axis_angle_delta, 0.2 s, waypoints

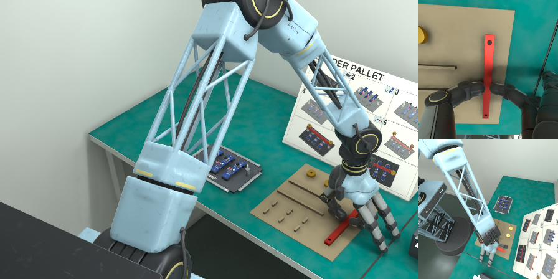R 650 -180 11, -1 -2 -100, -22 -97 2, 8, tips 0 -19 158, 30 114 166, 0 13 160, -30 113 167. Camera -319 -404 1022, 67 43 -61, 50 -86 -6

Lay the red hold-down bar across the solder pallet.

position: 0.0 0.0 0.0; gripper: 0.0; thumb: 0.0 0.4 -0.2; index: 0.0 -0.7 0.4; middle: 0.0 -0.3 -0.2; ring: 0.0 -0.6 0.3
